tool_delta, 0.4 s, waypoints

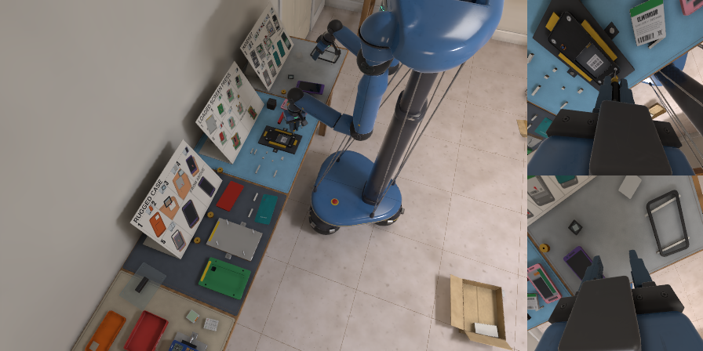R 243 1373 1611, -27 93 24, 65 -1 76, 50. L 92 1422 1143, 0 100 0, 96 0 28, 16. Base. Camera 1518, -3 85 52, 100 4 0

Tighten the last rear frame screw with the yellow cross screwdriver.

R500501499500499499500 L501500500500500389484 B500500500
